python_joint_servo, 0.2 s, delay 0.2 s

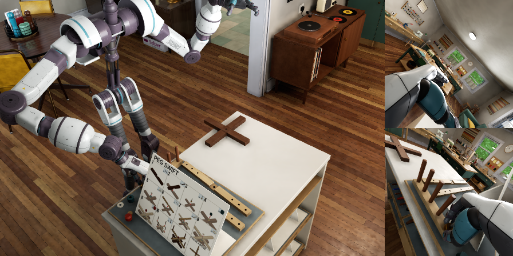R joints 73 74 -88 106 68 -32 9, 614 -387 57, 1 -1 -100, 87 49 0, 19, tips 21 39 153, 34 75 155, 9 81 154. L joints 17 38 47 131 68 -71 79, 518 488 562, 68 -72 -12, -73 -68 -2, 119, tips 21 13 152, 30 -130 154, 6 -130 154. Torso joints 553. Base. Camera 1613 -1044 1329, -54 55 -64, 74 67 -6
right.servo_j([1.271, 1.290, -1.534, 1.844, 1.193, -0.560, 0.161])
right.gripper.move(0.019)
right.move_thumb(0.021, 0.039, 0.153)
right.move_index(0.034, 0.075, 0.155)
right.move_middle(0.009, 0.081, 0.154)
left.servo_j([0.295, 0.670, 0.823, 2.287, 1.194, -1.236, 1.378])
left.gripper.move(0.119)
left.move_thumb(0.021, 0.013, 0.152)
left.move_index(0.030, -0.130, 0.154)
left.move_middle(0.006, -0.130, 0.154)
torso.move(0.553)
base.move(0.000, 0.000, 0.000)

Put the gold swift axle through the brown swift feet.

right.servo_j([1.288, 1.311, -1.515, 1.875, 1.205, -0.587, 0.161])
right.gripper.move(0.001)
right.move_thumb(0.024, 0.061, 0.145)
right.move_index(0.031, 0.062, 0.150)
right.move_middle(0.008, 0.071, 0.150)
left.servo_j([0.295, 0.670, 0.824, 2.287, 1.195, -1.237, 1.377])
